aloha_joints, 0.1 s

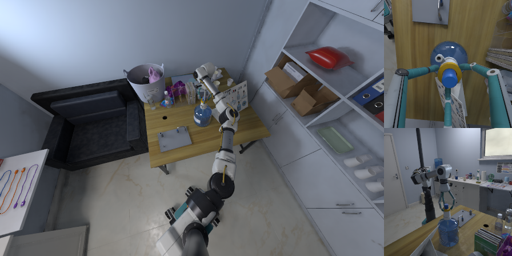R joints 93 62 -73 54 79 -105 42, 566 -682 311, 0 0 -100, 63 -78 0, 56, tips 0 -31 200, 32 19 200, -30 17 200. Torso joints 365. Base. Head -43 57. Camera 54 -60 1126, 39 -36 -85, -68 -73 0
[1.630, 1.079, -1.270, 0.951, 1.386, -1.841, 0.736, 0.32, 0.000, -0.031, 0.200, 0.032, 0.019, 0.200, -0.030, 0.017, 0.200, 0.365, 0.000, 0.000, 0.000, -0.750, 1.001]

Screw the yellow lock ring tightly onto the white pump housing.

[1.615, 1.078, -1.242, 0.955, 1.374, -1.849, 1.061, 0.23, 0.000, -0.030, 0.199, 0.027, 0.015, 0.199, -0.025, 0.015, 0.199, 0.365, 0.000, 0.000, 0.000, -0.750, 1.001]
